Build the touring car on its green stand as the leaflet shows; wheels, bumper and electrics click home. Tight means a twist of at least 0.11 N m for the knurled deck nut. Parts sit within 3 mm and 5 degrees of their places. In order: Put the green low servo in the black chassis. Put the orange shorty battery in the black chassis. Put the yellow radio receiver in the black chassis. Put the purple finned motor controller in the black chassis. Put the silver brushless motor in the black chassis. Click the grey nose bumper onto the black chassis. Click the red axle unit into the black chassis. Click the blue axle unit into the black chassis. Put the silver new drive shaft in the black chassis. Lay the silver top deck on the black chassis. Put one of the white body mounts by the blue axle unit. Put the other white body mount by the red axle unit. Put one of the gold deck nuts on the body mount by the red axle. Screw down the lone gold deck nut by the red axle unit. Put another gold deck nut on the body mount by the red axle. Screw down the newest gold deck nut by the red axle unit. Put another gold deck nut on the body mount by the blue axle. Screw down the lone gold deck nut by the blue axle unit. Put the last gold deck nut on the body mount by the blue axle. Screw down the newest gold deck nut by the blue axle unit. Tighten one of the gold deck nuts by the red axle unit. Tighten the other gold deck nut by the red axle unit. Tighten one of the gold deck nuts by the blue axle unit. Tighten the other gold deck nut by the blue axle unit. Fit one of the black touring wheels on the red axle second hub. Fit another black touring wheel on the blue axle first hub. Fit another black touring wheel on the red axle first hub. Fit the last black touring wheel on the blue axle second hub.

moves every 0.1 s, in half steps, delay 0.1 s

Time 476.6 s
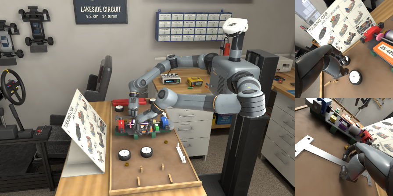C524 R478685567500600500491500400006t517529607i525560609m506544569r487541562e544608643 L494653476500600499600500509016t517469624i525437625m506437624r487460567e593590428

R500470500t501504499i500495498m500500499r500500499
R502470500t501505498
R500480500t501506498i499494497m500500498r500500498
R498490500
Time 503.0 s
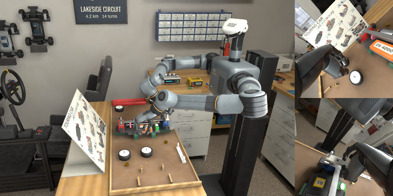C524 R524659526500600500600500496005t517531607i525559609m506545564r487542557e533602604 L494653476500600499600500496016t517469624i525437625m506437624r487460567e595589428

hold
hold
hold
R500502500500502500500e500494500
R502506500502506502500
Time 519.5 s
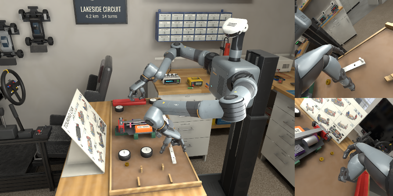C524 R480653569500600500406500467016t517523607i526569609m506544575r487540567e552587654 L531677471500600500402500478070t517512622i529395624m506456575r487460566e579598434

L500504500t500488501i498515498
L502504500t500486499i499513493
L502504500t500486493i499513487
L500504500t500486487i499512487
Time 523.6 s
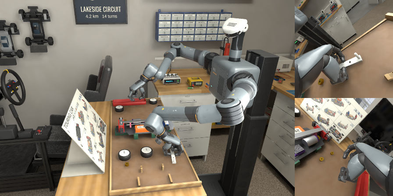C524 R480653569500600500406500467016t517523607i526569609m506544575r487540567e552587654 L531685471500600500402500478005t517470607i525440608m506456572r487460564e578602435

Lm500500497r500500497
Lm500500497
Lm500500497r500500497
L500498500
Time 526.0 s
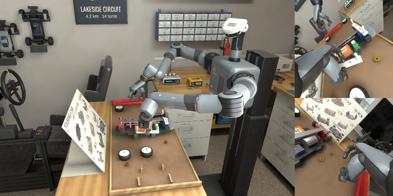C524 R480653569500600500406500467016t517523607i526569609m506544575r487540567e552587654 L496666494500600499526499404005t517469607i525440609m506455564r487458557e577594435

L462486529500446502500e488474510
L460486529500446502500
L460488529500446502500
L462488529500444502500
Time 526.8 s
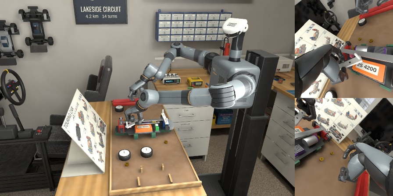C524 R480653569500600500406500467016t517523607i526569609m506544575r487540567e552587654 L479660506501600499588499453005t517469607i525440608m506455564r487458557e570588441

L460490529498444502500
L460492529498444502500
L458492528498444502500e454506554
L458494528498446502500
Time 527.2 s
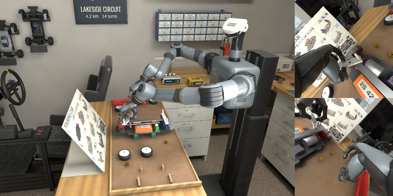C524 R480653569500600500406500467016t517523607i526569609m506544575r487540567e552587654 L470658512501600499600499493005t517469607i525440608m506455564r487458557e562591449

L462496527498450502500
L467500524498454502500
L476506516498468502500
L488512508500482500500
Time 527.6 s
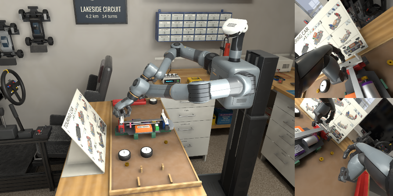C524 R480653569500600500406500467016t517523607i526569609m506544575r487540567e552588654 L462658518501600499596500528005t517469607i525440609m506455564r487458557e553593462

L496510501500492500500
L500504500
hold
hold
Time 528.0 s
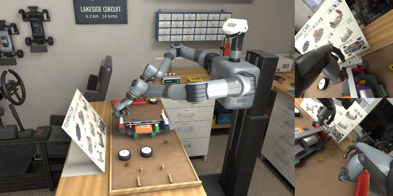C524 R480653569500600500406500467016t517523607i526569609m506544575r487540567e552588654 L461659518501600499594500533005t517469607i525440609m506455564r487458557e551594466

hold
L500502498495496503500
R500500500 L499504496488488508500
L498506498486488507500t503493498i500508496r500499499
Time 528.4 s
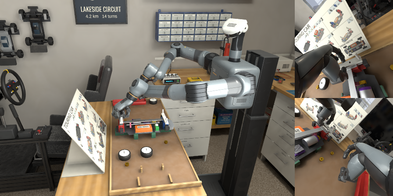C524 R480653569500600500406500467016t517523607i526569609m506544575r487540567e552588654 L461660518499600496593502536005t517469607i525440609m506455564r487458557e551595466

L500508500
L500512500
L500512498
L500510498
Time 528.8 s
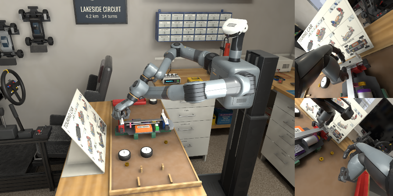C524 R480653569500600500406500467016t517523607i526569609m506544575r487540567e552588654 L460662518497600491592506539005t518469607i525441609m506455564r486457556e549596469

L500512498
L500514498
L500500500
hold
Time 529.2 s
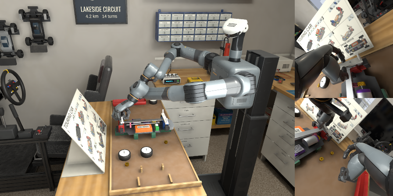C524 R481653569500600500406500467016t517523607i526569609m506544575r487540567e552588654 L460662518496600491592507539005t518469607i525441608m506455564r486457556e549596469

L500500498500500500500
L500500498
hold
hold
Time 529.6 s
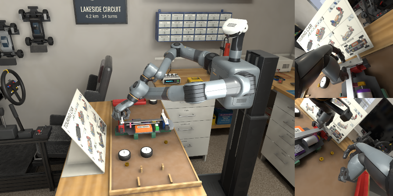C524 R480653569500600500406500467016t517523607i526569609m506544575r487540567e552588654 L461662518497600491592507539005t518469607i525441609m506455564r486457556e549596469

hold
L501502496
hold
L501504496
L503504496
L504504499
L502504502
L500504502
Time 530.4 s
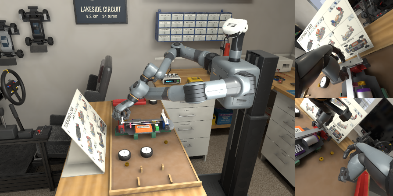C524 R480653569500600500406500467016t517523607i526569609m506544575r487540567e552588654 L461662518496600491592507539005t519469607i525441609m506455564r486457556e549596469

L497504504t500494498
L496506501
L496506499
L496506497
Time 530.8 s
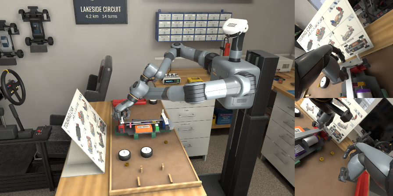C524 R480653569500600500406500467016t517523607i526569609m506544575r487540567e552588654 L460662518497600491592507539005t517470607i525441608m506455564r486457556e549597469

L499504496
L503500496
L505498497
hold
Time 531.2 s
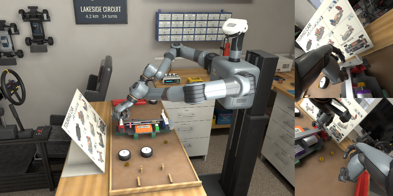C524 R480653569500600500406500467016t517523607i526569609m506544575r487540567e552588654 L460663517497600491592506539005t517470607i525441608m506455564r486457556e549597469

L502500500
L502502500
L502506500
L502508500
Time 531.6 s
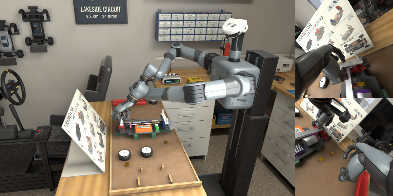C524 R480653569500600500406500467016t517523607i526569609m506544575r487540567e552588654 L460663517497600491592507539005t517470607i525441609m506455564r486457556e549597469

L502508500
L502506500
hold
hold
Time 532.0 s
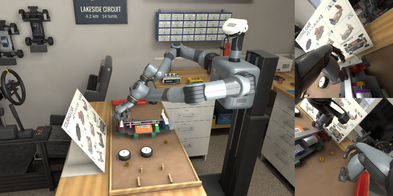C524 R480653569500600500406500467016t517523607i526569609m506544575r487540567e552588654 L460664517497600491592507539005t517470607i525441608m506455564r486457556e549598469

hold
Lt502495499i500506497
Lt501498500i500502499
Lt500501500i500499500
L500506500t500502500i500499500
L500504500t500503500i500498500
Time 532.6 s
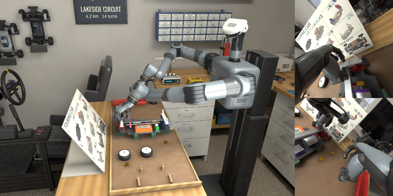C524 R480653569500600500406500467016t517523607i526569609m506544575r487540567e552588654 L461665517497600491592507539006t517470607i525440609m506455564r486457556e549598469

Lt500503500i500498500
Lt500503500i500497500
Lt500503500
hold
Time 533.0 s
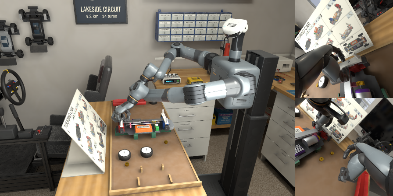C524 R480653569500600500406500467016t517523607i526569609m506544575r487540567e552588654 L460665517497600491592506539011t517474607i525437609m506455564r486457556e549598469

Lt500501500i500498500m500500501r500500501
Lt500498501m500501505r500501505
hold
Lt500498500r500502504
Lr500501501
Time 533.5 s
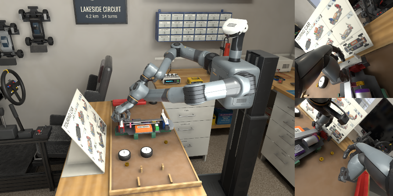C524 R480653569500600500406500467016t517523607i526569609m506544575r487540567e552588654 L460665518497600491592506539012t517474607i526435609m506456568r487458560e549598469

L500492500m500500501
L500482500m500500503r500501503
L500478500m500500504r500501504
L500482500t501500500m500500504r500501504
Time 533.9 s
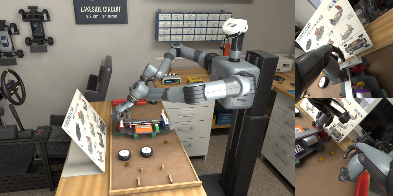C524 R480653569500600500406500467016t517523607i526569609m506544575r487540567e552588654 L460663518497600491592507539010t517473607i526435609m506456570r487459561e549597469

L500490500m500500503r500500503
Lt500500501m500500502
hold
Lm500500501
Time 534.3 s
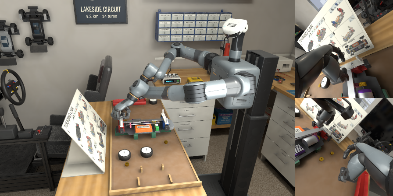C524 R480653569500600500406500467016t517523607i526569609m506544575r487540567e552588654 L460661518497600491592506539011t517473608i526435609m506456574r487460566e550596468

hold
hold
Lt500495500i499505500
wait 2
Li499505500
Li499505500
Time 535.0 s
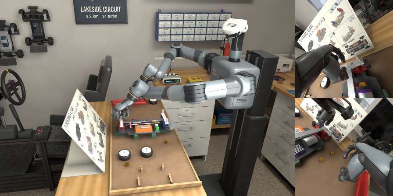C524 R480653569500600500406500467016t517523607i526569609m506544575r487540567e552588654 L460661518497600491592506539004t517468608i525439609m506456575r487460566e550596468

Lt500499500
Lt500497500i499505500
Lt500496500i499505500
Lt500495500i499505500
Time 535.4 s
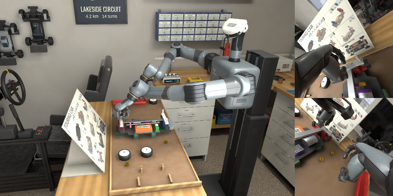C524 R480653569500600500406500467016t517523607i526569609m506544575r487540567e552588654 L460661518497600491592506539000t517467608i525445609m506456575r487460566e550596468

Lt500496500
Lt500496500
L502504500t500495500
L502508500t501499499i500501499
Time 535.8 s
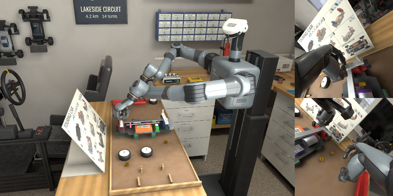C524 R480653569500600500406500467016t517523607i526569609m506544575r487540567e552588654 L460661518497600491592506539000t517462608i524449609m506456575r487460566e550596468

L500510500t501497498i500504498m500500499r500500499
L500508500t501498498i500503498m500500497r500500497
L502510500
L502510500i500502499m500500497r500500497
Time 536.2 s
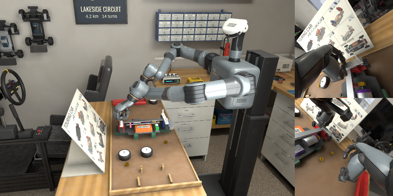C524 R480653569500600500406500467016t517523607i526569609m506544575r487540567e552588654 L460662518496600491592507539000t517460607i524450608m506456573r487460565e549597469

Lt501496498i500504498m500500497r500499498
L498502500t501493497i499507496m500500497r500500497
Lm500500497r500500497
Lm500500497r500500497
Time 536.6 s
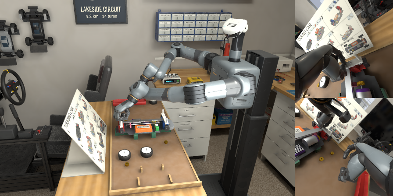C524 R480653569500600500406500467016t517523607i526569609m506544575r487540567e552588654 L461663518497600491592506539000t517460607i524451608m506456570r487459562e549598469

Lm500500497r500499497
Rt500500501i500501501 Lm500500497
Rt500497505i500506507 Lm500500497r500499498
Rt499486514i501518515 Lm500499498
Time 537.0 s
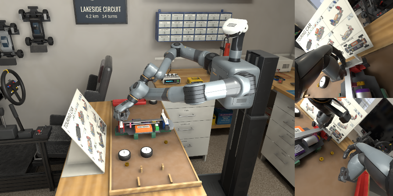C524 R480653569500600500406500467016t517523607i526569609m506544575r487540567e552588654 L461663518497600491592506539000t516460607i524451608m506456566r487459558e549598469

Rt500472515i503530514 Lm500499498r500499499
Rt500468509i502529507 Lr500499499
hold
hold
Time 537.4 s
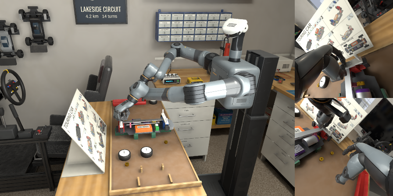C524 R480653569500600500406500467056t516499624i528599625m506544575r487540567e552588654 L461663518497600491592506539000t516460607i524451608m506455564r486458557e549598469

Rt500496499 Li500505496
Ri500501500 Lt502495497
hold
L500498500t502494497
L500486500i499506497
Re500500500 L500468498e500478498
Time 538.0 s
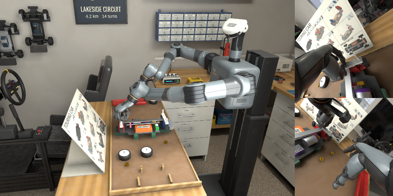C524 R480653569500600500406500467070t516487622i529604624m506544575r487540567e552588654 L461663518497600491592506539000t516460606i524451608m506455563r486457556e549598469

L501446496500498500500e503468495
R500496500t500503501i499496501 L502438488500496500500e506470489
R498490498500502500500t500509502i499490501 L509454465500488500500t502495498i500505497e513478476
R490488490500508500500t500511502i499489501 L513476433502478500500t501500500i500500499m500499499r500499499e520484463
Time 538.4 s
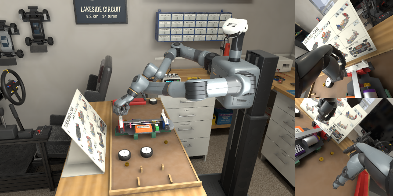C524 R480653569500600500406500467067t516488622i529601625m506544575r487540567e552588654 L461652516497600491591507541000t516460606i524451608m506455563r486457556e550592467

R475502474500518500500t500511501i499491499 L519498404504470499500i500499500m500500501r500500501e526492452
R458526457500528500500t500511500i499492499 L523516386505464497500t501500500m500501503r500501503e531502447
R444554444502538500500t500510499i499491499 L525528378504460499500m500501504r500502504e530508451
R439572441502544500500t500510500i499489500 L524534380504460499500m500501504e532512453
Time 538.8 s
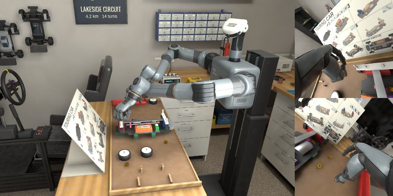C524 R474655562500600500402500483046t517503624i527588625m506544575r487540567e546590647 L466653495499600494578505562000t517461607i524449608m506456565r487458558e555591458

R445578448500540502500t500511500i499488500 L524538382504462499500r500501502e531508459
R459570461500530502500t500511500i499488500 L526542383502462498500i500501499
R480554480500516502500t500509500i499495500 L527544385502462500500m500500501
R491534492500506502500t500507500i499495500 L524544393504464501500
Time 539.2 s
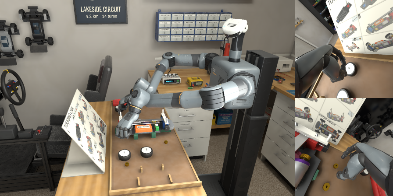C524 R463671552501600500400501508027t517515624i526574625m506544575r487540567e536600628 L471662469501600497557502582000t517461607i524449608m506456568r487459560e563593448

R498516500500502502500t500497500i500498500 L521546406502470500500
R500504500t500501499i499492499m500500499r500500499 L517544428502476500500
Rt500502500i500498500m500500501r500501500 L509538457502486500500e505512495
Rt500503500i500498500m500500501r500501500 L504526480500494500500i500502500e498504500
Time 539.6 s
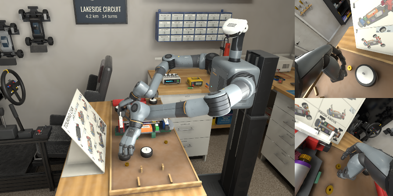C524 R463674552500600500400500510021t517518623i525568624m506544574r487540566e536603625 L475672450500600500539500592000t517461607i524449608m506456569r487459561e567598443

Rt501508499i500495499m500500499r500500499 L501510494
Rt500502500i500502500m500500499r500499500 L500502500
Rt500502500m500500499
Rm500500501r500500501 Li500501499
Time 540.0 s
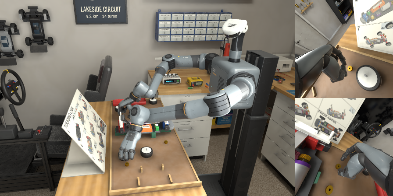C524 R463674552500600499400500510016t517523623i525567624m506544574r487540566e536603625 L475674450500600499538501592000t517461607i524450609m506456569r487459561e567598443

R500504500
R500518502
R500530502502500500500
R500532502e500512492
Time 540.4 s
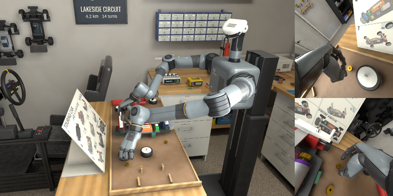C524 R463676552500600500400500510018t517523624i526570625m506544575r487540567e536604625 L475674450500600499538501592000t517461607i524450608m506456569r487459561e567598443

R500524502e501506496
R502512500
L502500500t501498499
hold
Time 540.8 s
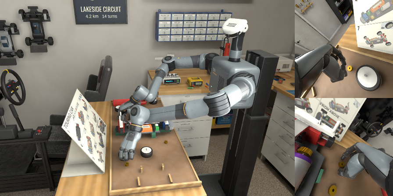C524 R463680552500600500400500510018t517523624i526571625m506544575r487540567e535606624 L475674450501600499538501592000t517461607i524450608m506456569r487459561e567598443

Rt500504500i500497500
Rt500510500i499491500
Rt500502500i500497500
Rt500505499i499495499m500500499r500500499
Rt500509498i499492498m500500497r500500497
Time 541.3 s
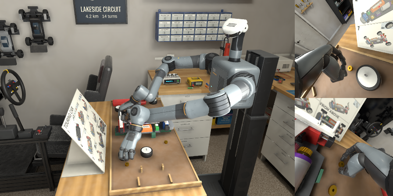C524 R463680552500600500400500510010t517528624i525565625m506544575r487540567e535606624 L475674450500600499538501592000t517461607i524450608m506456569r487459561e567598443

Rt501512497i499490497
Rt501509498m500500497r500500497
Rm500500497r500500497
Ri499493498m500500497r500500497
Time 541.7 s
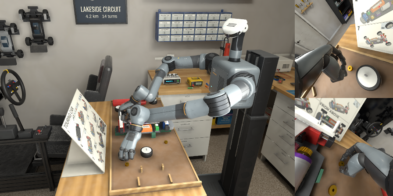C524 R463680552500600500400500510004t516532623i525562624m506544572r487540563e535606624 L475674450500600499538501592000t517461607i524450608m506456569r487459561e567598443

Rm500500497r500500497
Rt502508498m500500497r500500497
hold
Ri499492498m500500497r500501497
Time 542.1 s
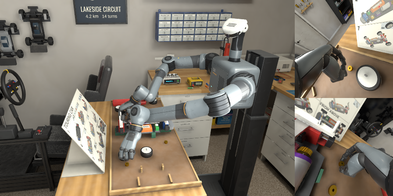C524 R463680552500600500400500510004t516532623i525562624m506544568r487540560e535606624 L475674450500600499538501592000t517461607i524450608m506456569r487459561e567598443

Li500501500
Rm500500497 Lt500503504i500493508m500500501r500500501
Rt501508498i499491497m500501498r500501499 Lt498517514i502474517m500500502r500500502
Lt497537517i503460517m500500505r500500504
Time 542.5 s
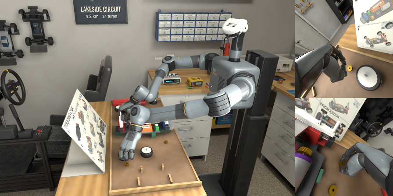C524 R463680552500600500400500510004t517532623i525562624m506544565r487541557e535606624 L475674450500600499538501592000t517461608i524449610m506456569r487459561e567598443

Lt500546511i504455507m500500505r500501505
Lt503534503i503471499m500500504
Lt503520497i502485496
Li501494498r500500501
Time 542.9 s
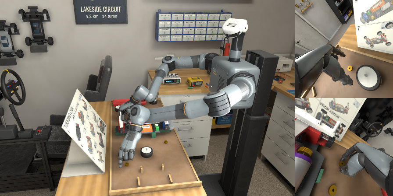C524 R463680552500600500400500510004t516532623i525562624m506545564r487542557e535606624 L475674450500600499538501592060t516505624i528401626m506456574r487460566e567598443

hold
hold
hold
Rt502509498m500500499r500501500
hold
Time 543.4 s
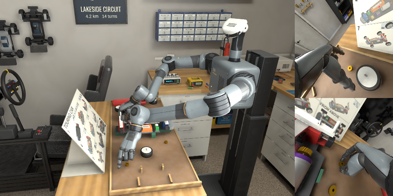C524 R463680552500600500400500510004t516532623i525562624m506545564r487542557e535606624 L475674450500600499538501592071t517513622i529395624m506456575r487460567e567598443

R500492500 Lt500488502i499510502
R500480500 Lt500482502i499516502
R499454496500498500500 Lt500483501i499515501
R500426490500494500500 Lt500488500i499511500
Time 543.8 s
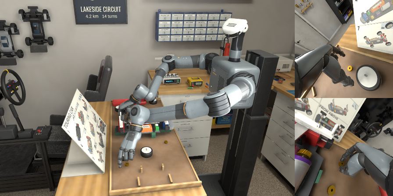C524 R463677552500600500400500510004t516532623i525562624m506545563r486543557e535605625 L475674450501600499538501592052t517500624i528407626m506456575r487460567e567598443

R498404477500482500500e499450506 Lt500489500i499510500
R495392456500466500500e498442498 Lt500486500i499511500
R490392437500450500500e497450485 Lt500486500i499510500
R490404420500438500500e494460470 Li499511500
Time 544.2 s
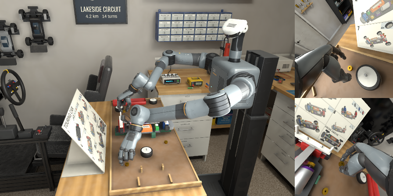C524 R462657545499600500400499491004t516532623i525562624m506545563r486543557e535596625 L475674450500600499538501592030t517485624i527420625m506456575r487460567e567598443

R490432418500436498500 Lt500501500i500503500
R489462424500440500500t503509498 Lt500497499i500507498m500500498r500500498
R491500441500452500500 Lt499500500i500503500m500500501r500499500
R494536460500466500500 Lt500497500i500503500m500500501r500500501
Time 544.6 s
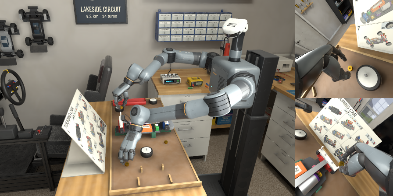C524 R460645529500600501414500449004t516532623i525562624m506545563r486543557e534590617 L475674450500600499538501592021t517480623i526428624m506456574r487460566e567598443

R496554479500480500500 Lt500498500i500503500m500500501r500500501
R499546494 Lt500499500i500501500
R500528500 Lt500499500
R502514500498500502500 Li500499500
